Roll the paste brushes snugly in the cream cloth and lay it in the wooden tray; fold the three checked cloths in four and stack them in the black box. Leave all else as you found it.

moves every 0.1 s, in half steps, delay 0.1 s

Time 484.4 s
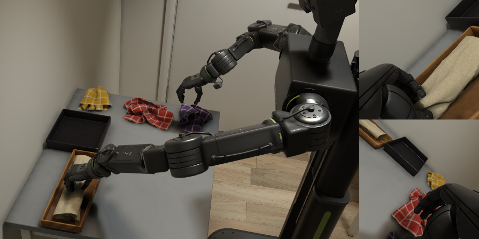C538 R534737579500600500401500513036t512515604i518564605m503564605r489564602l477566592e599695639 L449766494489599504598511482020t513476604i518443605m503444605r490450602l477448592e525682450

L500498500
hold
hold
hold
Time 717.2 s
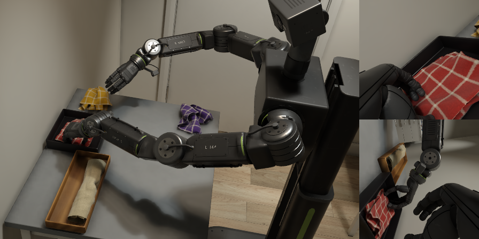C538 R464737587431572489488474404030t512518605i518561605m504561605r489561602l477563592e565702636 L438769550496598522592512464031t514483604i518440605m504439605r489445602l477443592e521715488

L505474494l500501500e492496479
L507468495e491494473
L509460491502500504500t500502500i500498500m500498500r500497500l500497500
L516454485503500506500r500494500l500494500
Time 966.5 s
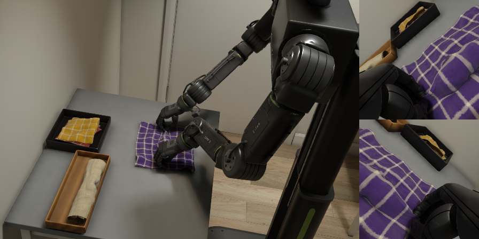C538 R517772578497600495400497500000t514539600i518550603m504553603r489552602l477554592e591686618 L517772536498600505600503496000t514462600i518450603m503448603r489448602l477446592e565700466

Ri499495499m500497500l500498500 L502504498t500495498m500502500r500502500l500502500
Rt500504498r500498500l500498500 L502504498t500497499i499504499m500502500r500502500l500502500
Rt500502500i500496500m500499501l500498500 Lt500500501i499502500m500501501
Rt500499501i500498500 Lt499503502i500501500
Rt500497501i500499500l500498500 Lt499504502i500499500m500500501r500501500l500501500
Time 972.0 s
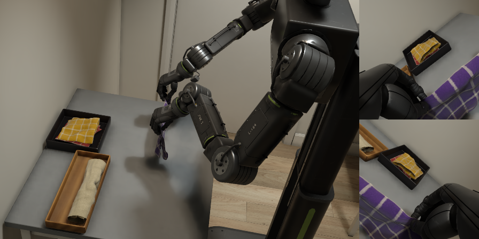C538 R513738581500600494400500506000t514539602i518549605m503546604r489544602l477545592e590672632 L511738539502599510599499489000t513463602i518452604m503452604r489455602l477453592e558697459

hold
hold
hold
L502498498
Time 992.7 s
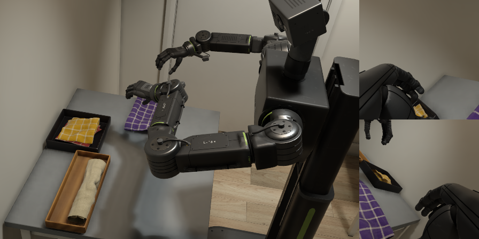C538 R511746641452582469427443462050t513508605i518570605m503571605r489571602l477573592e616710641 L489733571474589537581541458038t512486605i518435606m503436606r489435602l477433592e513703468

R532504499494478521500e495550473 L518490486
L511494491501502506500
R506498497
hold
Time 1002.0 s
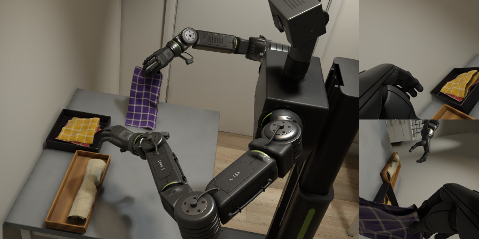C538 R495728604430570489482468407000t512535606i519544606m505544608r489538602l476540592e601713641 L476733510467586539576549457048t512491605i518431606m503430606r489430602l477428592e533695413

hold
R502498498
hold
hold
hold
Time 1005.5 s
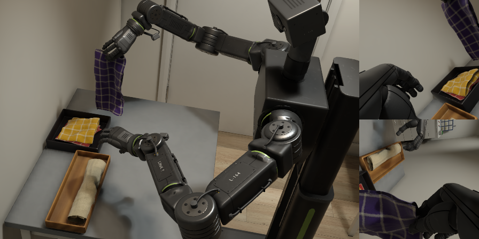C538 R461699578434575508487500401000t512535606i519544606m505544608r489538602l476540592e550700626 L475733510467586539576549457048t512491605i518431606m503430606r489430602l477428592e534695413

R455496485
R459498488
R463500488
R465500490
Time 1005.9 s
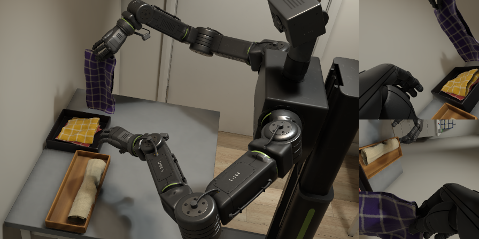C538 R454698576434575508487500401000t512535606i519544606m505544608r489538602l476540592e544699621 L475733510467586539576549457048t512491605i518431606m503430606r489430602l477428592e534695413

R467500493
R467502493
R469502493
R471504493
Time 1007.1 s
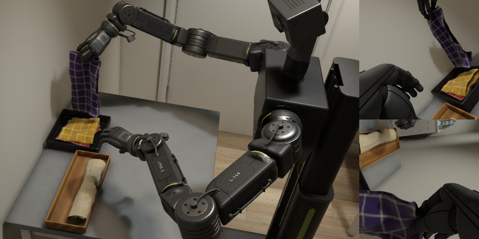C538 R442700574434574508487500401000t512535606i519544606m505544608r489538602l476540592e537696612 L475733510467586539576549457048t512491605i518431606m503430606r489430602l477428592e534695413

hold
hold
R504498502
hold
hold
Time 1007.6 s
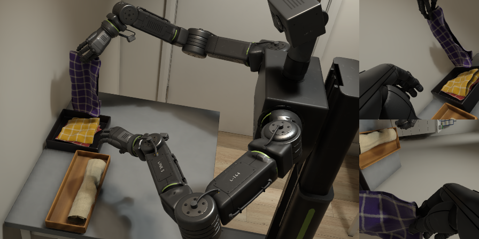C538 R442700574434574509487500401000t512535606i519544606m505544608r489538602l476540592e537696612 L475733510467586539576549457048t512491605i518431606m503430606r489430602l477428592e534695413

hold
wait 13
R501500514
R499500528
R498502540
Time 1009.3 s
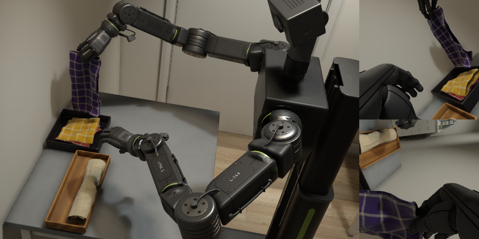C538 R442700575434574508487500401000t512535606i519544606m505544608r489538602l476540592e537696612 L475733510467586539576549457048t512491605i518431606m503430606r489430602l477428592e534695413

R498504542
R498504540
R498506536
R499506534
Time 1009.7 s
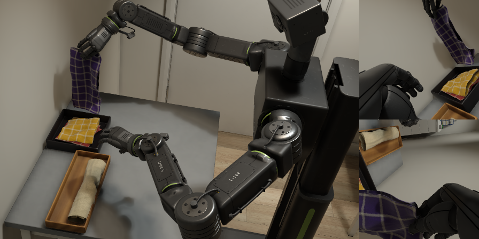C538 R441700580434574508487500401000t512535606i519544606m505544608r489538602l476540592e538696613 L475733510467586539576549457048t512491605i518431606m503430606r489430602l477428592e534695413

R499508530
R499510526
R502512522
R502518520
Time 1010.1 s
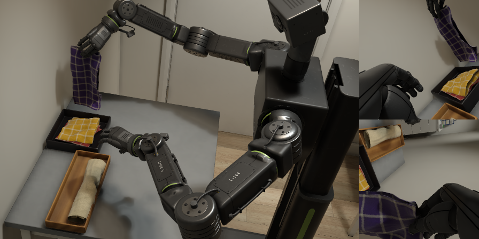C538 R441702585434574508487500401000t512535606i519544606m505544608r489538602l476540592e538696614 L475733510467586539576549457048t512491605i518431606m503430606r489430602l477428592e534695413

R502522520
R502524518
R503524514
R503522510
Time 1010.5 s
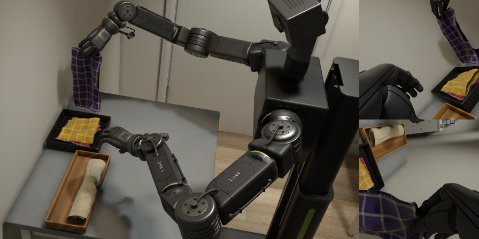C538 R441705589434574508487500401000t512535606i519544606m505544608r489538602l476540592e539697615 L475733510467586539576549457048t512491605i518431606m503430606r489430602l477428592e534695413

R503520506
R502516500502500500500
R501512492504500500500
R500510480
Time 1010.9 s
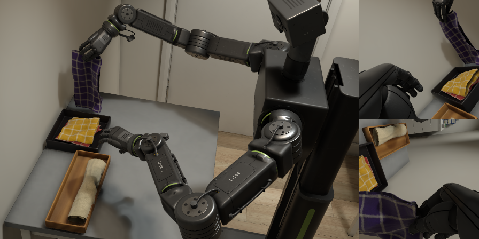C538 R441709590434574509487500401000t512535606i519544606m505544608r489538602l476540592e540699615 L475733510467586539576549457048t512491605i518431606m503430606r489430602l477428592e534695413

R499508472504500500500
R499506466504500498500
R498504464504500498500
R497502466
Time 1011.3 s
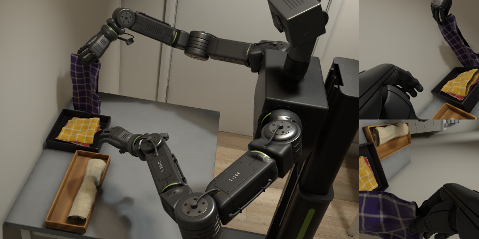C538 R440711586434574510487502401000t512535606i519544606m505544608r489538602l476540592e539700614 L475733510467586539576549457048t512491605i518431606m503430606r489430602l477428592e534695413

R499500468504500500500
R499498470
R499498472
R499498472502500500500
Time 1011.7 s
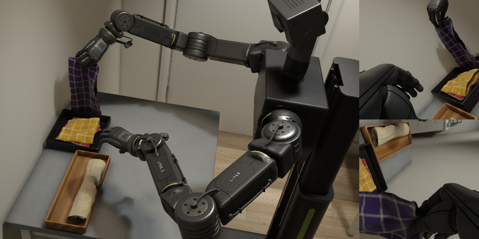C538 R439711581434574512487504401000t512535606i519544606m505544608r489538602l476540592e538700612 L475733510467586539576549457048t512491605i518431606m503430606r489430602l477428592e534695413

R499500472
R499498472502500500500
R501498472
R501498474502500500500
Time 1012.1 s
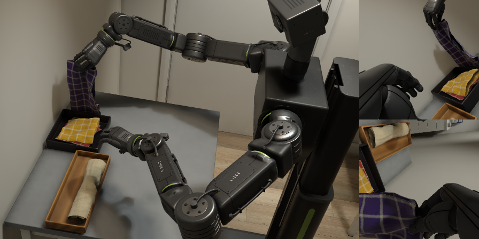C538 R439711576434574513487505401000t512535606i519544606m505544608r489538602l476540592e537700610 L475733510467586539576549457048t512491605i518431606m503430606r489430602l477428592e534695413

R501498474
R499498474502500500500
R499498474
R500500482502500500500
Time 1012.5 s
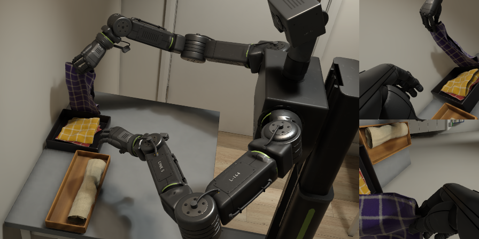C538 R438711572434574513487506401000t512535606i519544606m505544608r489538602l476540592e536700608 L475733510467586539576549457048t512491605i518431606m503430606r489430602l477428592e534695413

hold
hold
hold
hold
R501504488502500498500e495492493
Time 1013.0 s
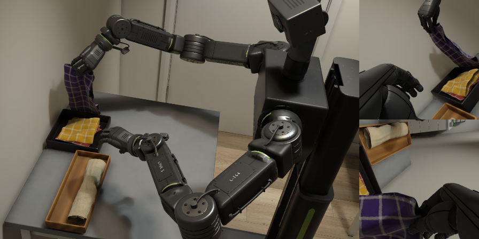C538 R438711570434574514487507401000t512535606i519544606m505544608r489538602l476540592e535699607 L475733510467586539576549457048t512491605i518431606m503430606r489430602l477428592e534695413

R500512476504500498500
R497518466506500499500
R498522462
R498524460506500501500
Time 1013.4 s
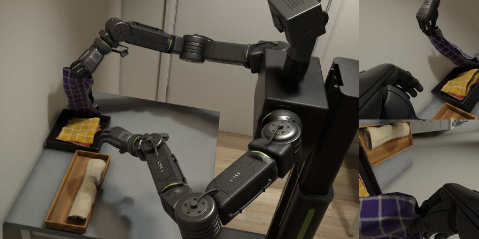C538 R437713567435574516487509401000t512535606i519544606m505544608r489538602l476540592e534699606 L475733510467586539576549457048t512491605i518431606m503430606r489430602l477428592e534695413

R498526460506500501500
R498526458
R498526458504500500500
R498526458
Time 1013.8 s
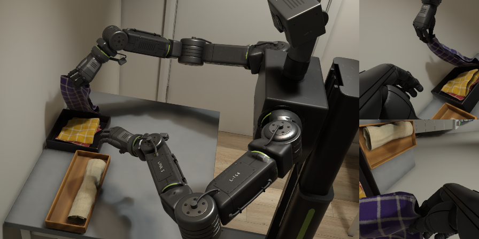C538 R437717561435574518487512402000t512535606i519544606m505544608r489538602l476540592e533700602 L475733510467586539576549457048t512491605i518431606m503430606r489430602l477428592e534695413

R498528458502500500500
R498528460
R498528460502500500500
R498528462
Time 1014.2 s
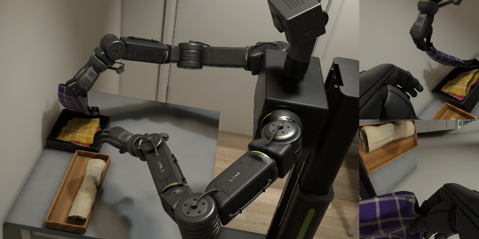C538 R436722554435573519487513402000t512535606i519544606m505544608r489538602l476540592e532702598 L475733510467586539576549457048t512491605i518431606m503430606r489430602l477428592e534695413

R498528462
R498528464
R497526466
R499526468
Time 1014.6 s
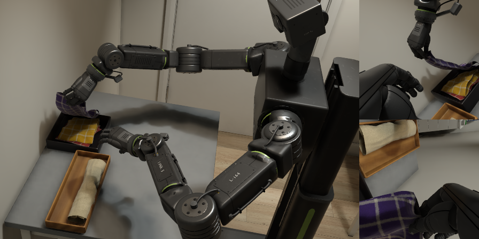C538 R435727548435573519487514402000t512535606i519544606m505544608r489538602l476540592e530703594 L475733510467586539576549457048t512491605i518431606m503430606r489430602l477428592e534695413

R499524472
R500518480
hold
hold
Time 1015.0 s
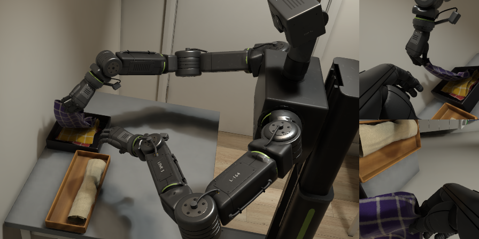C538 R434730543435573519487514402000t512535606i519544606m505544608r489538602l476540592e530705590 L475733510467586539576549457048t512491605i518431606m503430606r489430602l477428592e534695413

R504500498
hold
R504498500
hold
R504500500
R503508492
R504520482
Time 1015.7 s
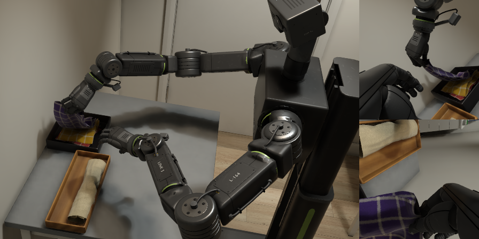C538 R434731543435573519487514402000t512535606i519544606m505544608r489538602l476540592e530705590 L475733510467586539576549457048t512491605i518431606m503430606r489430602l477428592e534695413

R503528474498500500500
R503532472
R503532474498500500500
R504532476498500500500
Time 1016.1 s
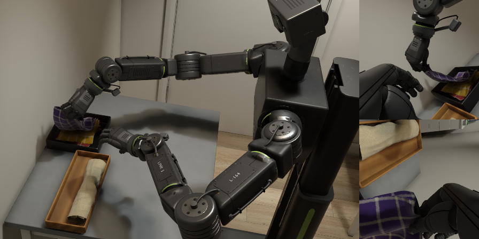C538 R434735540435573519487513402000t512535606i519544606m505544608r489538602l476540592e530707587 L475733510467586539576549457048t512491605i518431606m503430606r489430602l477428592e534695413

R506534480496500502500
R506534482496500502500
R505530486494500501500
R505526488494500501500
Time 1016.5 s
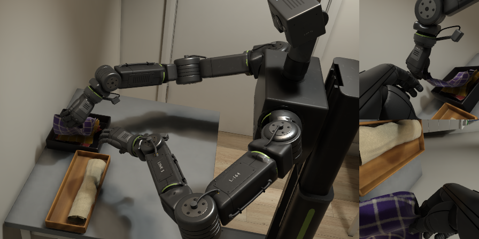C538 R435740536435574517487512402000t512535606i519544606m505544608r489538602l476540592e530709585 L475733510467586539576549457048t512491605i518431606m503430606r489430602l477428592e534695413

R504516496492500501500
R503506506490500501500
R504500517488500501500
R506496525488500503500
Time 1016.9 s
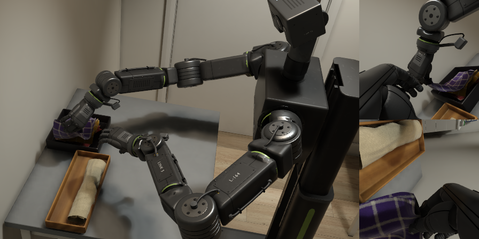C538 R435744535434574515487508401000t512535606i519544606m505544608r489538602l476540592e531711584 L475733510467586539576549457048t512491605i518431606m503430606r489430602l477428592e534695413

R507496531488500503500
R507496533486500503500
R507496535484500502500
R507494535484500502500
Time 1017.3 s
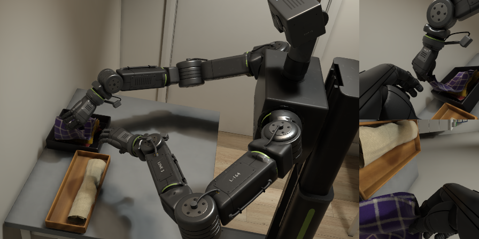C538 R435743538434574509487501401000t512535606i519544606m505544608r489538602l476540592e533714588 L475733510467586539576549457048t512491605i518431606m503430606r489430602l477428592e534695413

R506494537482500502500
R506492537482500502500
R506492539482500502500
R506490539482500502500
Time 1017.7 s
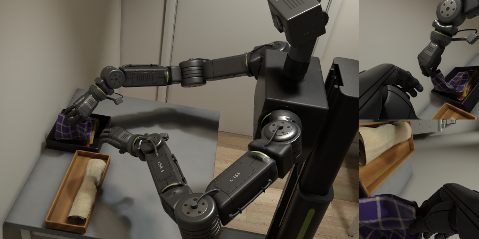C538 R436743544433574502487491401000t512535606i519544606m505544608r489538602l476540592e536716592 L475733510467586539576549457048t512491605i518431606m503430606r489430602l477428592e534695413

R505494531
R504496519492500501500
hold
hold
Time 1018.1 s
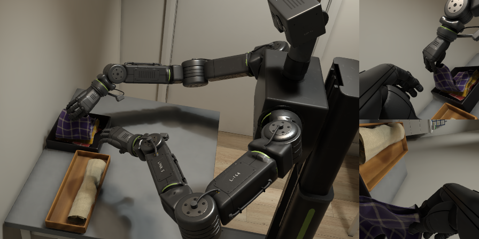C538 R436742548432573496487483402000t512535606i519544606m505544608r489538602l476540592e537718595 L475733510467586539576549457048t512491605i518431606m503430606r489430602l477428592e534695413

hold
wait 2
R503500514494500501500
R503502526488500503500
R504506539482500502500
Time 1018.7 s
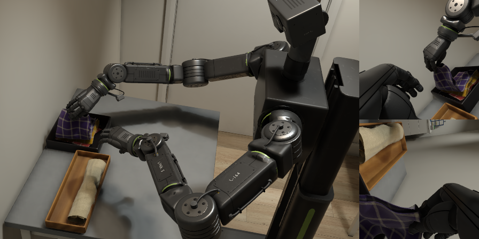C538 R436742549432573496487482402000t512535606i519544606m505544608r489538602l476540592e538718595 L475733510467586539576549457048t512491605i518431606m503430606r489430602l477428592e534695413

R506508543480500504500
R506508543480500504500
R506510541480500504500
R506514541480500502500
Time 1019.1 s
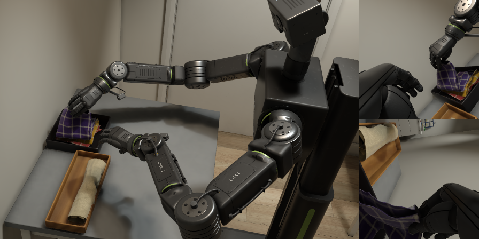C538 R436743555431571488487472405000t512534606i519544606m505544608r489538602l476540592e540721597 L475733510467586539576549457048t512491605i518431606m503430606r489430602l477428592e534695413

R504516541482500502500
R504520541482500502500
R504520539484500502500
R504524537484500502500
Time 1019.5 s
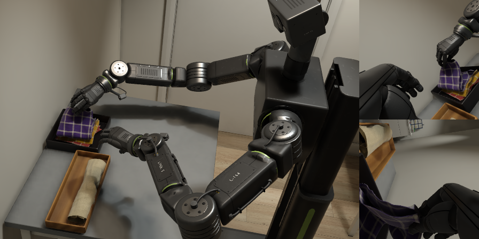C538 R437745561430569481488462408000t512534606i519544606m505544608r489538602l476540592e542723598 L475733510467586539576549457048t512491605i518431606m503430606r489430602l477428592e534695413

R505524533484502502500
R505524529486502503500
R504524524
R504522522492500501500
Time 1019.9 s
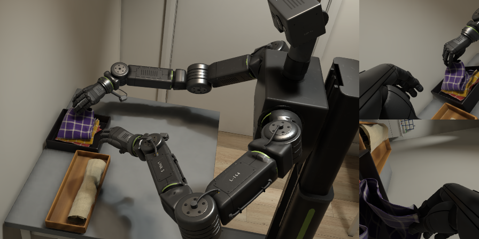C538 R437749565429566475488455412000t512534606i519544606m505544608r489538602l476540592e542724597 L475733510467586539576549457048t512491605i518431606m503430606r489430602l477428592e534695413

R504522522494500501500
R504522520494500501500
R504522517494500501500
R505516511
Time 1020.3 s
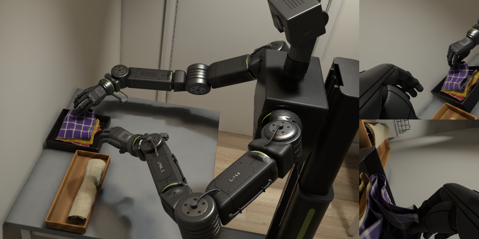C538 R437753570429564472489450414000t512534606i519544606m505544608r489538602l476540592e542724596 L475733510467586539576549457048t512491605i518431606m503430606r489430602l477428592e534695413

hold
hold
hold
hold
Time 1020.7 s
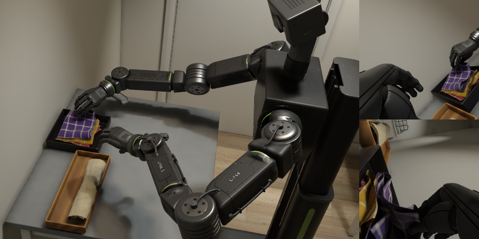C538 R437755571428564471489449415000t512534606i519544606m505544608r489538602l476540592e541723595 L475733510467586539576549457048t512491605i518431606m503430606r489430602l477428592e534695413

hold
L486502519498498498500
L468504539495498493500t500501500
L454506554493496489500e441488565
R502500502498500500500 L450508561493496487500
L450510561493494487500
